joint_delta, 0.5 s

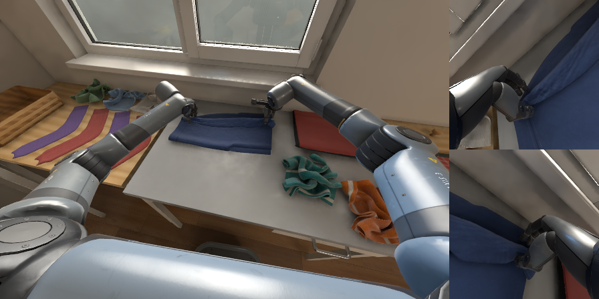R joints 71 36 -65 54 -126 56 -135, 744 -113 794, -1 0 -100, 99 -11 -1, 36, tips 16 20 123, 26 73 125, 6 73 124, -15 73 121. L joints 40 47 -37 85 43 -60 29, 703 266 791, 0 0 -100, -99 12 0, 37, tips 17 -20 123, 26 -73 125, 6 -73 125, -15 -73 121. Torso joints 552. Base. Head 8 52. Camera 125 11 1299, 61 9 -79, 14 -99 0

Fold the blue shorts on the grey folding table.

R502494501487502496494499t500500500i500501500m500500500r500500500 L506496498490502502496499t500500500i500500500m500500500r500500501 B500500500
